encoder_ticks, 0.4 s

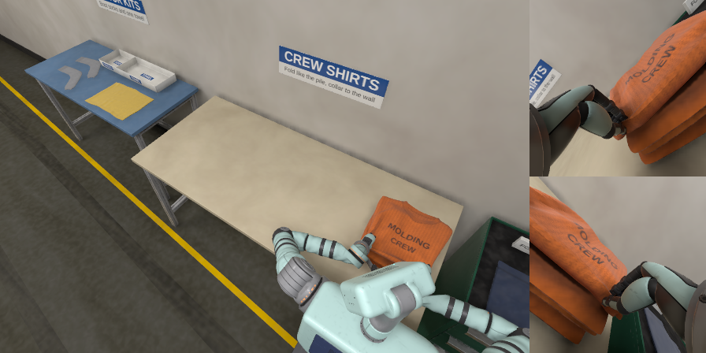R joints 63 47 -87 123 33 -104 135, 466 -106 92, 38 -1 -93, 93 -1 38, 0, tips 18 26 105, 18 40 105, 4 37 105. L joints 38 42 -59 123 22 -97 106, 469 115 93, 38 -1 -93, -93 1 -38, 0, tips 5 -27 104, 17 -36 103, 3 -42 107. Torso joints 275. Base. Camera -277 90 1317, 50 39 -77, 58 -81 -3
2770,2585,1064,3445,2422,864,3590,0,18,26,105,18,40,105,4,37,105,2486,2528,1377,3445,2297,940,3259,0,5,-27,104,17,-36,103,3,-42,107,275,0,0,2048

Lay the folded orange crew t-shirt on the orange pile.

2767,2583,1064,3446,2425,861,3589,0,17,58,90,15,19,93,5,29,99,2484,2528,1376,3444,2298,942,3258,1,16,-62,88,15,-20,94,4,-28,99,275,0,0,2048
